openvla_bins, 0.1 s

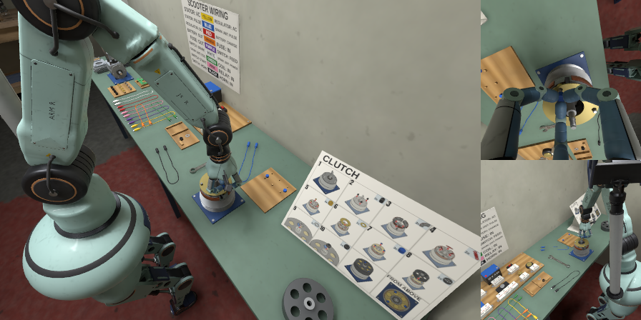R -56 91 744, 1 68 74, -97 -16 16, 8, tips 0 -12 132, 10 6 132, -10 6 132. Base. Camera 736, -2 -68 -73

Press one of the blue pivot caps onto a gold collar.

128 128 128 128 128 128 0 128 128 128 128 128 128 128 128 128 128 128 128
